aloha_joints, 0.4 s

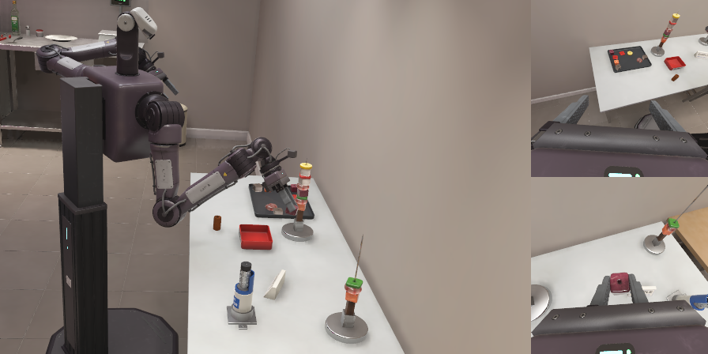R joints -5 11 49 131 -31 -98 -146, 342 -565 231, 24 -62 -75, -79 -57 22, 32. L joints 72 115 -54 130 -50 38 -99, 397 310 374, 47 -57 -67, -78 -63 0, 110. Torso joints 755. Base. Camera -775 -1714 950, 61 70 -37, 78 -62 10
[1.264, 2.003, -0.934, 2.269, -0.881, 0.664, -1.736, 1.00, -0.090, 0.195, 0.853, 2.279, -0.543, -1.714, -2.550, 0.29, 0.755, 0.000, 0.000, 0.000]

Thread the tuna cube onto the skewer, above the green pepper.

[1.265, 2.003, -0.934, 2.270, -0.881, 0.664, -1.735, 1.00, 0.070, 0.272, 1.081, 2.136, -0.540, -1.677, -2.724, 0.28, 0.755, 0.000, 0.000, 0.000]
